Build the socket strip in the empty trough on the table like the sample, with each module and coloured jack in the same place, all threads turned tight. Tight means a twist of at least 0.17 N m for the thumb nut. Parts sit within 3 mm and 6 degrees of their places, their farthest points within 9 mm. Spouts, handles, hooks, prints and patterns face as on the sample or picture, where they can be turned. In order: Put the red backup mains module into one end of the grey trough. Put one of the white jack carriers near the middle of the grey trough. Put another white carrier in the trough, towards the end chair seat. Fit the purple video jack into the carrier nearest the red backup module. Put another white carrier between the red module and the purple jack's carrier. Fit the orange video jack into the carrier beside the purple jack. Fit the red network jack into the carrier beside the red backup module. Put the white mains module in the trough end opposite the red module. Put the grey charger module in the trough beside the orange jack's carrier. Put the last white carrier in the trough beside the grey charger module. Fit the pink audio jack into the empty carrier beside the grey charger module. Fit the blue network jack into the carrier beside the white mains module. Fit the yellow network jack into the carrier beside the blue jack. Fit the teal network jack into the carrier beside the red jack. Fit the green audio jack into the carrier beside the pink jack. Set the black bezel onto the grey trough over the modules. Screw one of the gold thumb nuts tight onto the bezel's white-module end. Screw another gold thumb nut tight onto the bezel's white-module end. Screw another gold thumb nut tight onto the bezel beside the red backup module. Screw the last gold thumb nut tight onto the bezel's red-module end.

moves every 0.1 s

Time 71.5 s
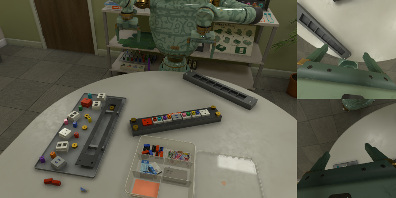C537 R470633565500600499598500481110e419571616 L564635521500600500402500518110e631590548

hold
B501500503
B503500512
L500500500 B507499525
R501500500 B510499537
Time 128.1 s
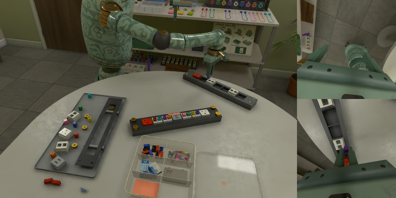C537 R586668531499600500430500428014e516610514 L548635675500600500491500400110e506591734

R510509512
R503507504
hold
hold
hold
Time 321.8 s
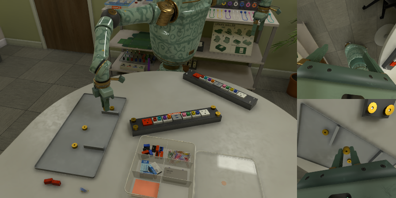C537 R453669454500600500555500416022e453589523 L673635608500600500433500426110e674592679

B516512510
B509507506
hold
hold
hold
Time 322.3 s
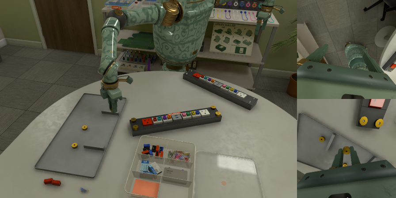C537 R459669453500600500556500417022e461589521 L677635609500600500434500425110e679592681

hold
hold
hold
hold
R509500502500499500500
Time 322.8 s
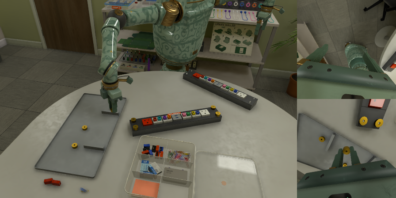C537 R460670453500600500556500417022e461589520 L677635609500600500434500425110e679592681

R522499504500497500500
R536499507500495500500
R548500510500493500500
R556500511500490500500
R560500511500488499500e504503494
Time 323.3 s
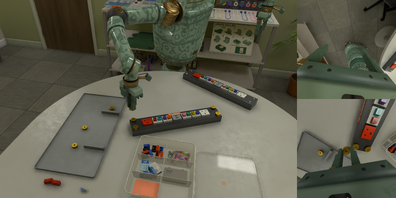C537 R484669457499600500567500425022e461586521 L677635609500600500434500425110e679592681

R561500511501488499500e506507491
R561500511500487499500
R561500511500487499500
R561500511500487500500
R560500511500487500500
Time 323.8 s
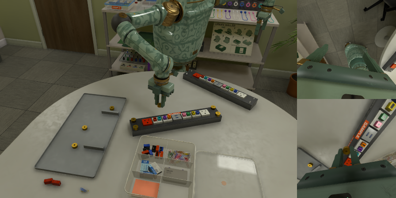C537 R517670463500600499583500443022e467591513 L677635609500600500434500425110e679592681

R560500511500487500500
R561500511501488499500
R561500511501488499500
R560500511500487500500
R561500511499487500500
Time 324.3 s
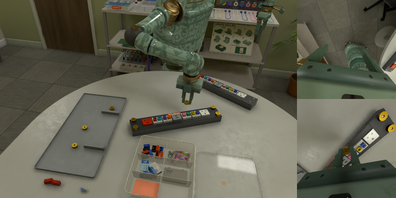C537 R549670469500600500594500465022e483600500 L677635609500600500434500425110e679592681

R561499511499487499500e543515479
R560500511500487499500
R560499511500487499500
R560500511500487500500
R561500511500487500500
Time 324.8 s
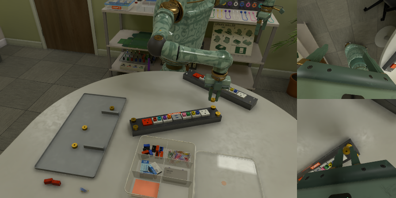C537 R582670475500600500599500488022e509608491 L677635609500600500434500425110e679592681

R561500512500488500500
R560500511500488499500
R560499511499488499500
R560500511499489499500
R559500510500491499500
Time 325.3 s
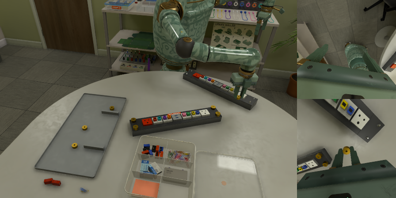C537 R615670481500600500600500510022e541610491 L677635609500600500434500425110e679592681

R553503509500493499500
R543506508499496499500
R527509505499498499500
R512511502
R503509499
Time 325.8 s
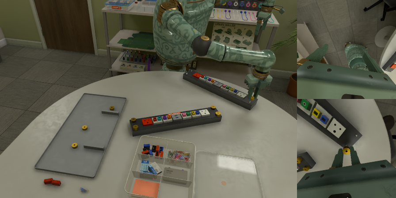C537 R632674485500600500599500515022e561611499 L677635609500600500434500425110e679592681

hold
hold
hold
hold
hold
R499499500
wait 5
R499500501
R499502502
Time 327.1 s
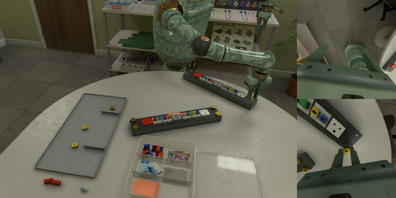C537 R631675484500600500599500515022e561612499 L677635609500600500434500425110e679592681

R499504502
R500505502
R500504502
R499503501
R499502500
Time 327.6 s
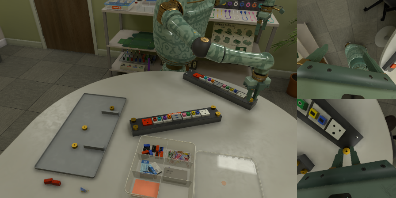C537 R631677485500600500599500515022e561613500 L677635609500600500434500425110e679592681

R499502499
R500503500
R500505500
R499506500
R499505500
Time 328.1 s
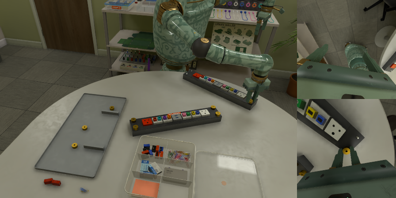C537 R631679485500600500599500515022e561614500 L677635609500600500434500425110e679592681

R500499500
hold
hold
hold
hold
hold
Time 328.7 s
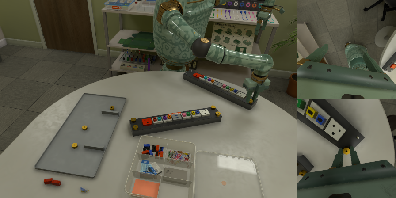C537 R631679485500600500599500515022e561614500 L677635609500600500434500425110e679592681

R499499499500514500500
R499499499500530500500
R500499499500544500500
R500499500499552500500
R500499500499556500500
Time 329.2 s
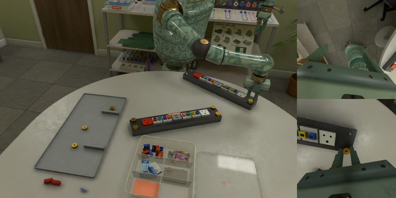C537 R631679485500600500590500457022e561616501 L677635609500600500434500425110e679592681

R500499500500557500500e499510503
R499499499500557500500
R499499500499557500500e500503501
R500499500499557500500
R500499500499557500500e500500500
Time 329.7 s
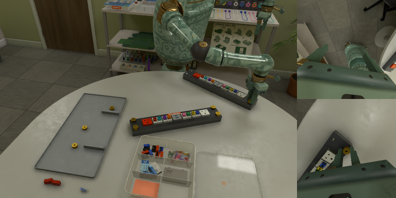C537 R631679485500600500507500400022e561619502 L677635609500600500434500425110e679592681

R499499500499557500500
R499499500499558500500e500499500
R499499500499558500500
R499499500499557500500e501499500
R499499500499556500500e501498498
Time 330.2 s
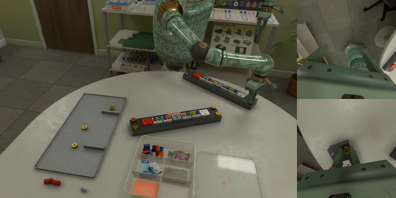C537 R631679485500600500416501446022e561619502 L677635609500600500434500425110e679592681

R500499500500556500500
R500500500500557500500e501499500
R500500500499558500500
R499500500499558500500e501499499
R500500500500557500500
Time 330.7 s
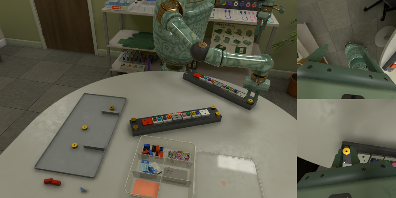C537 R631679485500600500412500547022e560619501 L677635609500600500434500425110e679592681

R500500500500557500500e501499500
R500500500500557500500
R500500500500557500500e500499500
R500500500500556500500
R500500500500548500500
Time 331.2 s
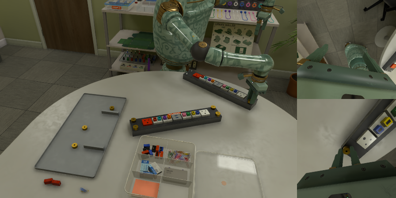C537 R631679485500600500498500600022e561619502 L677635609500600500434500425110e679592681

R500499500499539500500
R500499500499523500500
hold
R500499500500501500500
hold
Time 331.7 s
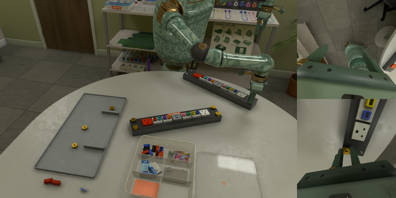C537 R631680485500600500534500594022e561620502 L677635609500600500434500425110e679592681

hold
R499500500500486500513
R499500500500471500500
R499500500500458500500
R499499501500449500500
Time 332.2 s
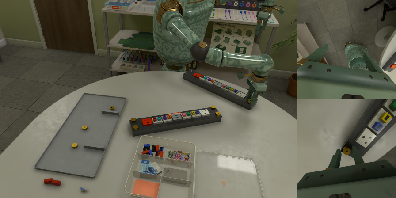C537 R631680485500600500487500599035e561619501 L677635609500600500434500425110e679592681

R499499501500445500500
R500499500500445500500
R500500500501445500500
R499500500501444500500
R499499500500444500500
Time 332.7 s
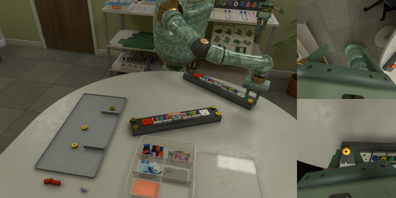C537 R631680485500600500408500540035e561615500 L677635609500600500434500425110e679592681

R500499500500445500500
R500499500500445500500
R500500500500445500500
R499499500500445500500
R500499501501444500500
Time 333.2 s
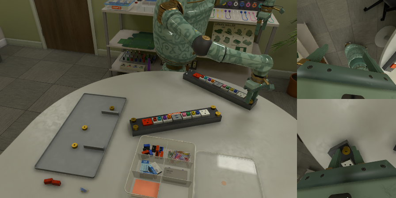C537 R631680485500600500419500442035e561611500 L677635609500600500434500425110e679592681

R500499500501444500500
R500500500500444500500
R499500500500445500500
R500499500501445500500
R500499500501445500500
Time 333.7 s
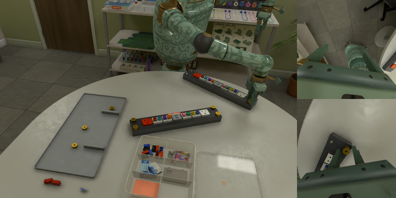C537 R631680485500600500509500400035e562608499 L677635609500600500434500425110e679592681

R499499500500445500500
R499499501500444500500
R500499501501446500500
R500500500501452500500
R500499500500462500500
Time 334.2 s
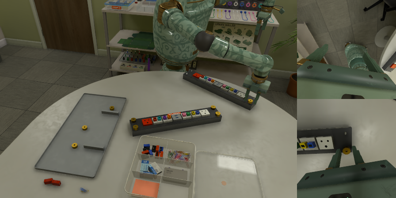C537 R631680485500600500586500450035e563605499 L677635609500600500434500425110e679592681

R499499500500478500500
hold
hold
hold
R500500501500515500480
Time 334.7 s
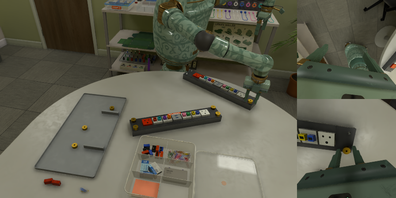C537 R631680485500600500591500459033e563605499 L677635609500600500434500425110e679592681

R501499501500532500500e499506501
R500499502500546500500
R500499501499555500500
R500499501499559500492
R500499501499559499500
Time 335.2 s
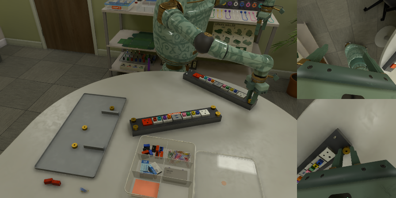C537 R631680485499600500521500402023e563607500 L677635609500600500434500425110e679592681

R500499501499559499500
R500499501500560499500
R500499501500560500500
R500499500499560500500
R500499500499560500500
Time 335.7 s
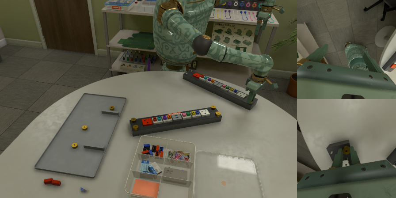C537 R631680485500600500421500438023e562610500 L677635609500600500434500425110e679592681

R500499500499560500500
R500499500499559500500
R499499500499560500500
R499499500500560500500
R499499500500560500500
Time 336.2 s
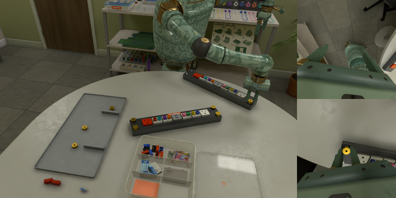C537 R631680485500600500410500543022e561614500 L678635609500600500434500425110e679592681

R499499500499559500500e499511503
R499499500500560500500
R499499500500560500500
R498499500499558500500
R498499500500551500500
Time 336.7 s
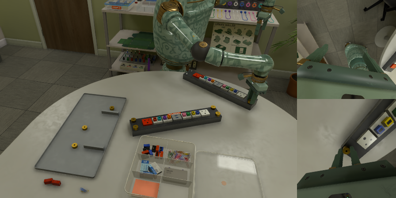C537 R631680485500600500486500599022e561619501 L678635609500600500434500425110e679592681

R498499500500541500500
R498499501500524500500
hold
R498499501500501500500
hold
hold
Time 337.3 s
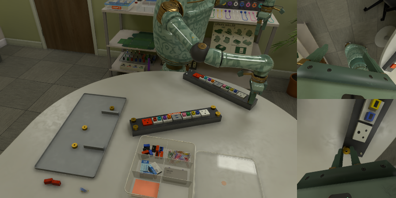C537 R631680485501600500526500597022e560620502 L678635609500600500434500425110e679592681

R498499501500486501513
R499499501500470501500
R499499501500457501500
R499499501500449500500
R499499501500444500500
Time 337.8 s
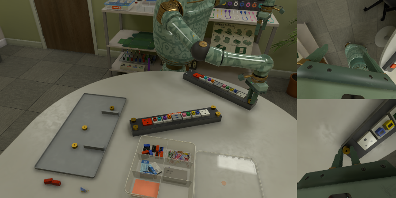C537 R631680485501600500470500595022e561618501 L677635609500600500434500425110e679592681

R499499500500443501500
R499499500500443501500
R500499501500444500500
R499500501501445500500
R499499500501445500500
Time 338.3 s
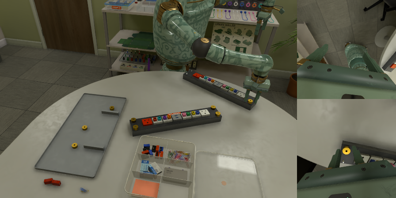C537 R631680485500600500402500522035e561613500 L677635609500600500434500425110e679592681

R500499500500445500500
R500499500500445500500
R500500501500445500500
R499500500500445500500
R499499500501445500500
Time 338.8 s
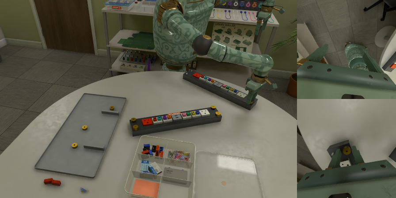C537 R631680485500600500431500428035e562610500 L677635609500600500434500425110e679592681

R500499500501444500500
R500499501500445500500
R500499501500445500500
R499500500501445500500
R500499500501445500500
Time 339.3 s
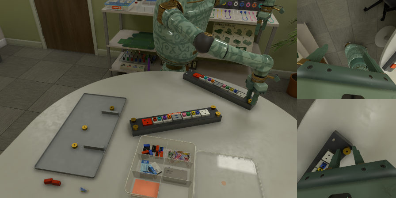C537 R631680485500600500526500403035e563607500 L677635609500600500434500425110e679592681

R500499500500444500500
R500499501500446500500
R500500501501453500500
R500499500501462500500
R499499500500478500500
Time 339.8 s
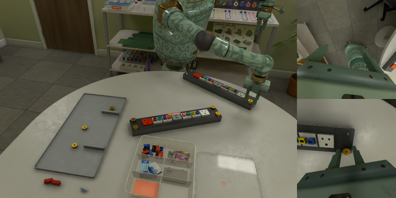C537 R632680485500600500592500461035e563605500 L677635609500600500434500425110e679592681

hold
hold
hold
R500500500500514500479e498505500
R499499500500529500500
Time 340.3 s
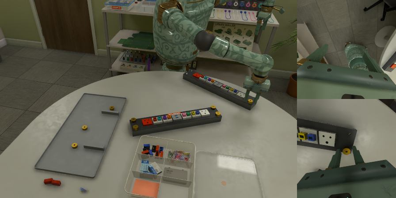C537 R632680485500600500592500460031e563605500 L677635609500600500434500425110e679592681

R499499500500542500500
R499499500499550500500
R499499500499554500500
R499499500500556500500
R499499500500556500500
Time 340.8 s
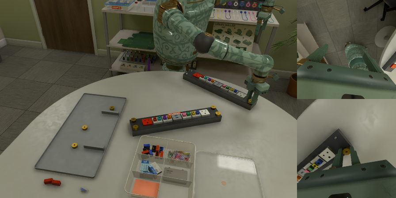C537 R632680485500600500525500403022e563608500 L678635609500600500434500425110e679592681

R499499500499555500500
R499499500499555500500
R499499501499555500500
R499499501499555500500
R499499501500555500500
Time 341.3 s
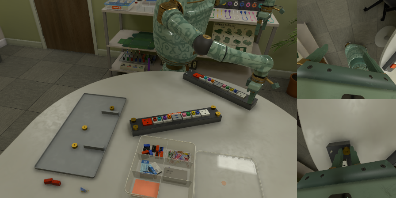C537 R632680485500600500430500429022e562610500 L677635609500600500434500425110e679592681

R499499501500555500500
R499499501500555500500
R499499501500555500500
R500499501500555500500
R500499501500555500500e499510503
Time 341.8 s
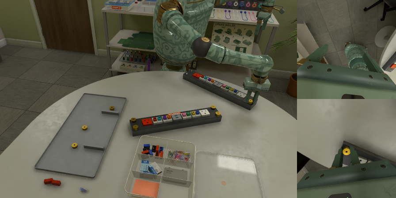C537 R631680485500600500403500523022e561613500 L677635609500600500434500425110e679592681

R500499501499556500500
R500499501500555500500
R501499501500555500500
R501499501500555500500
R501499501500554499500
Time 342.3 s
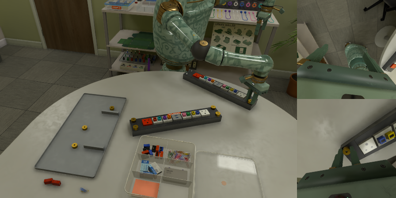C537 R631680485500600500470500595022e561618501 L677635609500600500434500425110e679592681

R501499501499547499500
R501499500499537500500
R501499500500521500500
R501499500500508499500
hold
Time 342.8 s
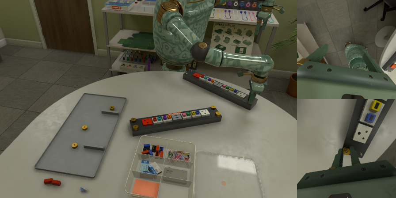C537 R631680485500600500525500597022e561620502 L677635609500600500434500425110e679592681

hold
R501499500500485500513
R501499500500470500500
R501499500500456499500
R500499500500448499500
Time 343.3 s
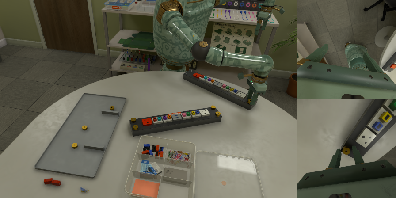C537 R631680485500600500487500599035e561618502 L678635609500600500434500425110e679592681

R500499500500445500500
R500499500500445500500
R499500501500444500500
R499499500500444500500
R499499500500445500500
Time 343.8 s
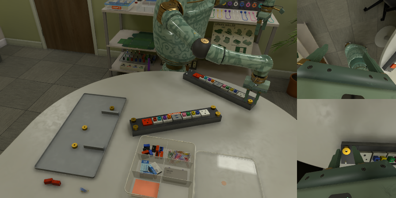C537 R631680485500600500408500539035e561614500 L677635609500600500434500425110e679592681

R500499500501444500500
R500500500501444500500
R500499500500444500500
R499499500500445500500
R499499500500444500500
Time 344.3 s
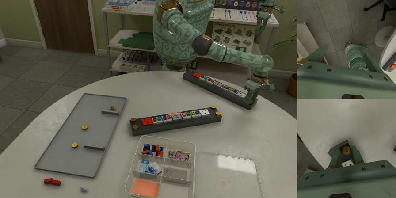C537 R631680485500600500419500441035e562610500 L677635609500600500434500425110e679592681

R500499500500444500500
R500500500501445500500
R500499500501444500500
R499499500500444500500
R499500501500444500500
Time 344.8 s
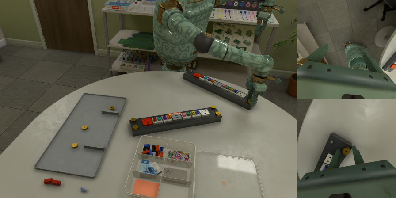C537 R631680485500600500510500401035e563607500 L677635609500600500434500425110e679592681

R500499500501444500500
R500499500501445500500
R500500500500446500500
R500499501500452500500e499500500
R499499501501462500500
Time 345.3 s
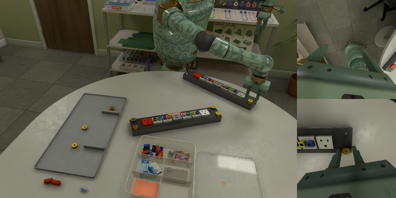C537 R632680485500600500589500455035e563606500 L677635609500600500434500425110e679592681

R499500500501478500500
hold
hold
hold
R499499500499514500480
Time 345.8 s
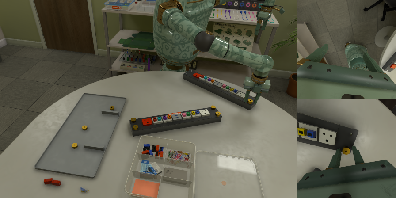C537 R631680485500600500596500473035e563606500 L677635609500600500434500425110e679592681

R499499500499530500500
R500499501500543500500
R500500501500551500500
R500500500499555500500
R500500500499555499500
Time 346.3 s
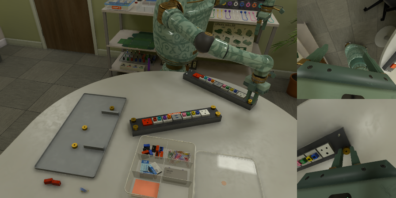C537 R631680485499600500548500412022e563607500 L677635609500600500434500425110e679592681

R500500500499556499500
R500500500499556500492
R500500500500556500500
R500500500499556500500
R500500500499556500500
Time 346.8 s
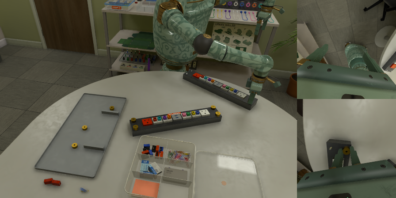C537 R631680485500600500448500415022e562610500 L677635609500600500434500425110e679592681

R500500500499556500500
R500500500499556500500
R500500500499556500500
R500500500500556500500
R500500501500556500500
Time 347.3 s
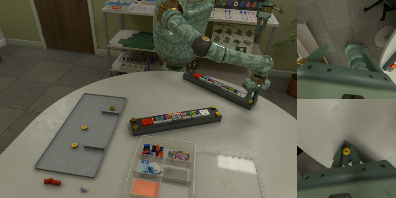C537 R631680485500600500400500502022e561612500 L677635609500600500434500425110e679592681

R500500501500556500500
R500500501500556500500e499510502
R500500501499556500500
R500500501499556500500
R500500501500556499500
